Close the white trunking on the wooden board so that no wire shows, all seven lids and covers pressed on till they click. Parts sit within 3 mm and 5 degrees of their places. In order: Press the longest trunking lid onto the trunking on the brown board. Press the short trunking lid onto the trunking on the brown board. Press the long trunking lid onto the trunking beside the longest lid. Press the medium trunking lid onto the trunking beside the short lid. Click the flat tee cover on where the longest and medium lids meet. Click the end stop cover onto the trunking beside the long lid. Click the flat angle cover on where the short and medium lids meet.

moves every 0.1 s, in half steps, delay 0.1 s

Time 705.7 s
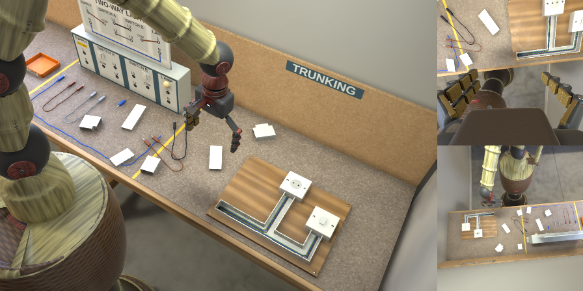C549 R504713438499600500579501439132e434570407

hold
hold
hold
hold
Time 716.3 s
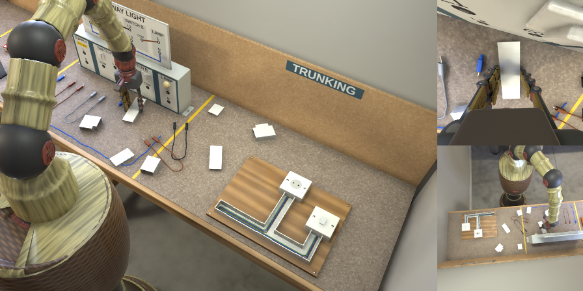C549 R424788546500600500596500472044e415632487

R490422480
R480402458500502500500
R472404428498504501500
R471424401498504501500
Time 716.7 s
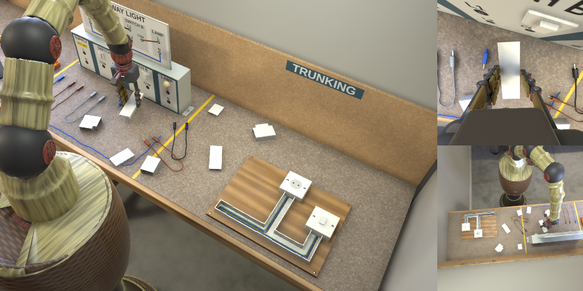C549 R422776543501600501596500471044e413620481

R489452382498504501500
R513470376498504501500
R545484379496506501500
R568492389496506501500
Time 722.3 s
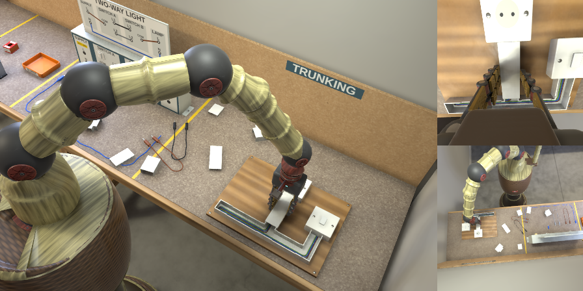C549 R561782427499600500584501446044e497631411

R497524500
hold
R497520500
R497512500
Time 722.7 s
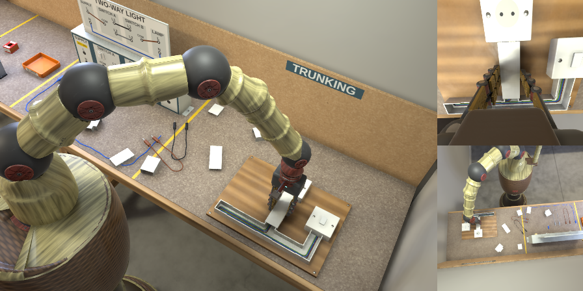C549 R560782427500600500584501446044e497632411

R497502500
R497496500
R497492500
hold
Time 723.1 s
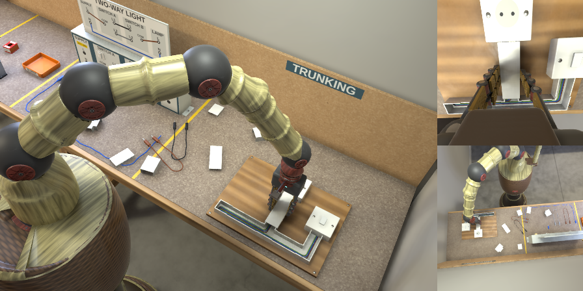C549 R560782427500600500584501446044e497631411

hold
hold
R497494500500500500515
R497496500
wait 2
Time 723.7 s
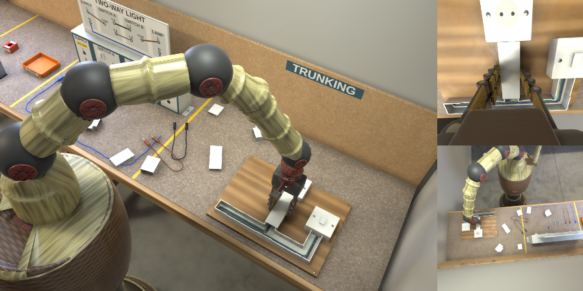C549 R560782427500600500584500446044e496630411

hold
hold
hold
hold
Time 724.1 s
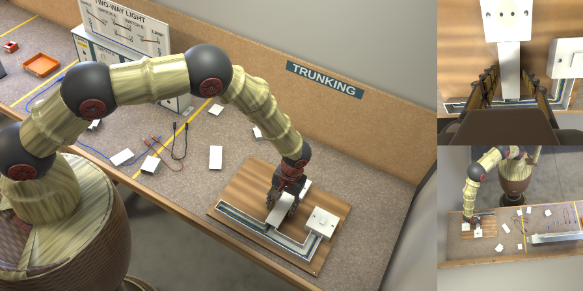C549 R561782427500600500584501446060e496630411

hold
R497478500500500500508
R495456506
R484432535
R466426567
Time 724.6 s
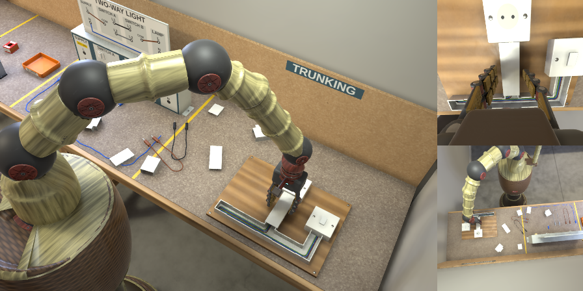C549 R560777427500600500584501446059e495628411

R452440598
R446460616
R443480625
R444488627501498502500
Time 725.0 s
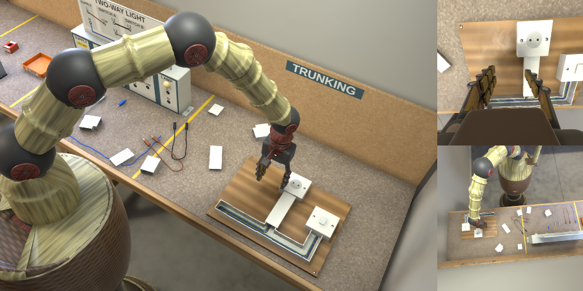C549 R551767447500600500584500446067e488619420

R443494625
R443496625
R442496624
R440496625502498499500
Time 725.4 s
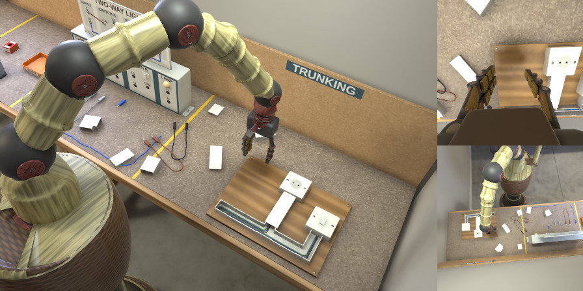C549 R541766473499600500584500446067e481618435

R443496625
R443496625
R443498625501498502500
R442496624
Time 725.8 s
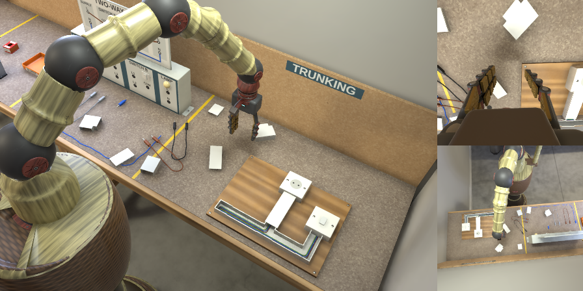C549 R531766495500600499585499447067e474621449

R443498625
R443498625
R443502623503498500500
R445508621
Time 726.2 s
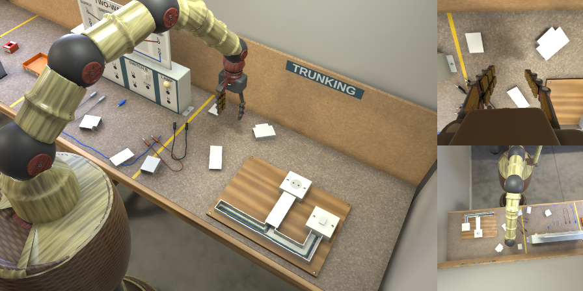C549 R519767524500600499585500448067e467627462

R447522615
R453534602
R467540569
R484536535
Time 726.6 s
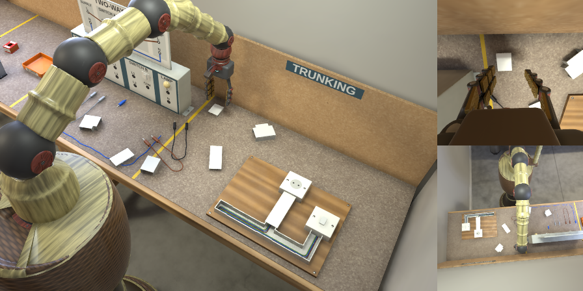C549 R509772546500600499586500448067e460639474

R498520507
R500504497
hold
hold
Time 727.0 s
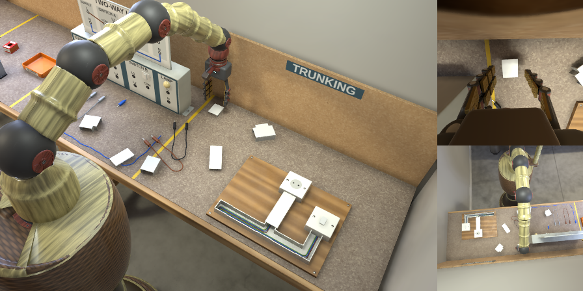C549 R508776549500600500586500448067e459645477

hold
hold
hold
R504496495
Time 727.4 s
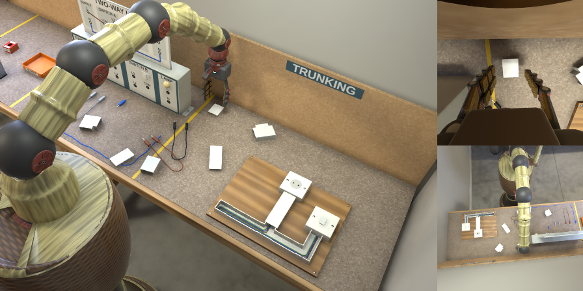C549 R508776549500600500586500448067e459645477

hold
hold
R499496496
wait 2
R498522494500500500488
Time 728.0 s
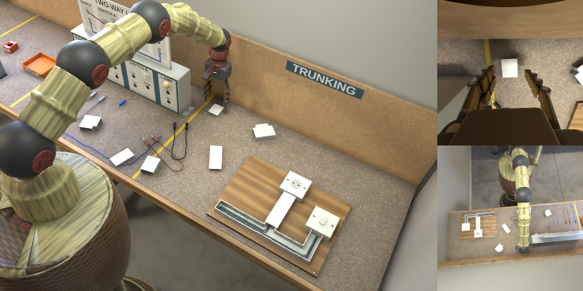C549 R508776549500600500586500448067e460645477

R495544494
R494558492499498498500
R499544498
R500530497502500499500
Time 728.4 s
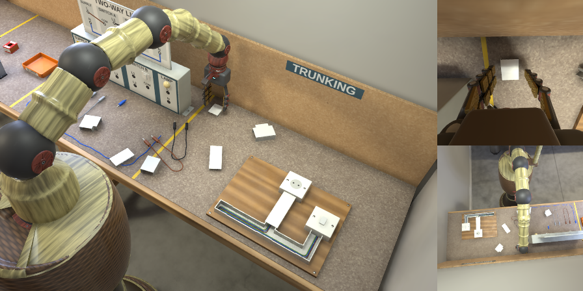C549 R507783548499600499586500448067e460651478

R499518496
hold
hold
Re507516509
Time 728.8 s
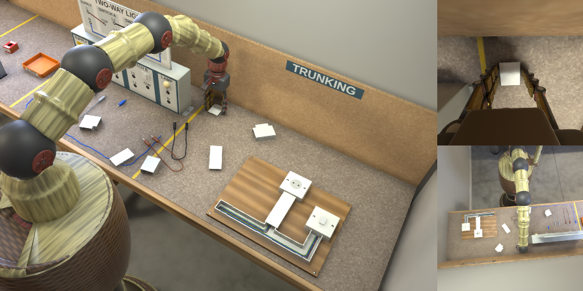C549 R507789548500600500586500449055e460655478

R500496497500500500460
R500498497500500500460
R500496497500500500460
hold
